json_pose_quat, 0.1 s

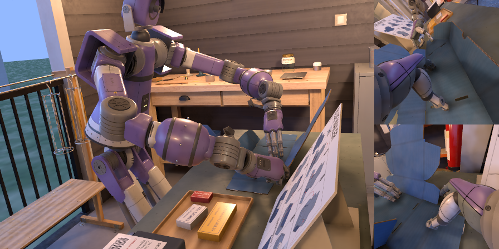R 570 -202 20, -13 66 -74, 98 19 0, 49, tips 15 3 125, 15 91 125, 6 44 74, -10 40 66. L 538 24 14, 13 -2 -99, -15 99 -4, 96, tips 15 11 122, 21 -106 124, 4 -107 125, -13 -107 122. Base. Camera 763 -1093 468, -43 86 -28, 90 41 -11
{"right": {"position": [0.570, -0.202, 0.020], "rotation": [0.278, -0.594, -0.719, -0.229], "gripper": 0.049, "thumb": [0.015, 0.003, 0.125], "index": [0.015, 0.091, 0.125], "middle": [0.006, 0.044, 0.074], "ring": [-0.010, 0.040, 0.066]}, "left": {"position": [0.538, 0.024, 0.014], "rotation": [0.063, -0.075, 0.995, -0.013], "gripper": 0.096, "thumb": [0.015, 0.011, 0.122], "index": [0.021, -0.106, 0.124], "middle": [0.004, -0.107, 0.125], "ring": [-0.013, -0.107, 0.122]}, "base": [0.000, 0.000, 0.000]}

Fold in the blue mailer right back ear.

{"right": {"position": [0.555, -0.197, 0.031], "rotation": [0.283, -0.574, -0.737, -0.219], "thumb": [0.016, 0.003, 0.125], "ring": [-0.010, 0.040, 0.065]}, "left": {"position": [0.535, 0.031, -0.003], "rotation": [0.053, -0.074, 0.996, 0.004], "thumb": [0.017, 0.014, 0.121], "index": [0.021, -0.107, 0.124], "middle": [0.006, -0.096, 0.128]}, "base": [0.000, 0.000, -0.001]}
